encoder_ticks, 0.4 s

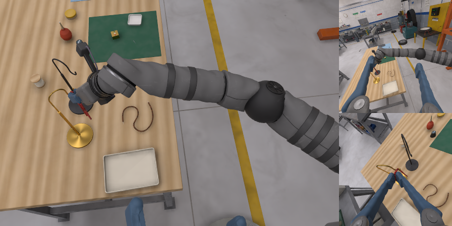R joints 89 -4 -68 48 -142 75 22, 784 129 1124, 60 36 -72, 23 -93 -28, 3. L joints 97 49 -15 139 -121 114 -6, 328 139 1423, 71 -64 -29, -70 -62 -36, 124. Camera 316 167 1791, 34 -27 -90, -66 -75 -3
3060,2003,1276,2596,438,2905,2302,3,3150,2602,1879,3627,671,3346,1975,124

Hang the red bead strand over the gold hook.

3020,2012,1262,2612,430,2867,2326,0,3151,2602,1878,3627,671,3346,1975,124
